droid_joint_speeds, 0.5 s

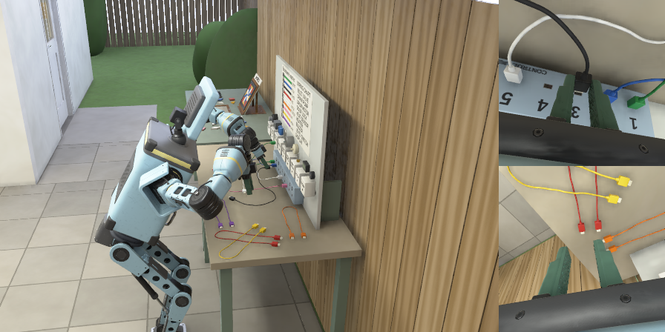R joints 147 66 -80 122 -73 110 -105, 404 -322 252, 20 -6 -98, 30 95 1, 30. L joints 146 53 -121 111 -107 62 -113, 584 292 82, 50 4 -87, -8 100 0, 19. Torso joints 374. Base. Camera 134 -2100 1160, 14 90 -41, 99 -15 0

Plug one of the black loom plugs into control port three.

[0.00, 0.00, 0.00, 0.00, 0.00, 0.00, 0.00, 0.73, -0.09, -0.01, 0.00, -0.15, 0.03, -0.13, -0.22, 1.00, 0.000, 0.000, 0.000, 0.000]
